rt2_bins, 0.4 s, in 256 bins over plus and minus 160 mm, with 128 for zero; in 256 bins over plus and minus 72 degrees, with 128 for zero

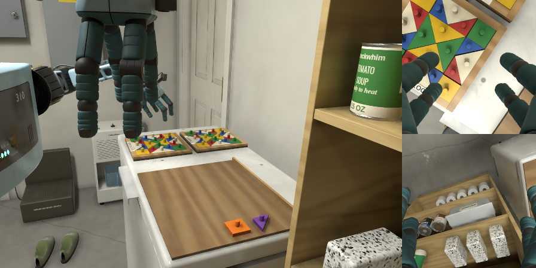R 406 -266 399, 0 0 -100, 0 100 0, 112, tips 19 -66 131, 19 66 131, -19 66 131, -19 -66 131. L 358 532 173, 26 33 -91, 79 -62 0, 59, tips 19 38 131, 19 -37 131, -19 -38 131, -19 37 131. Base. Camera 474 -575 473, 4 95 -32, 100 -3 2

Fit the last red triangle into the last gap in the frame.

1 128 128 128 128 128 128 0 128 128 128 128 128 128 128 128 128 128 128 128 128 128 128 128 128 128 119 128 128 128 128 128 128 128 128 128 128 128 128 128 128 128
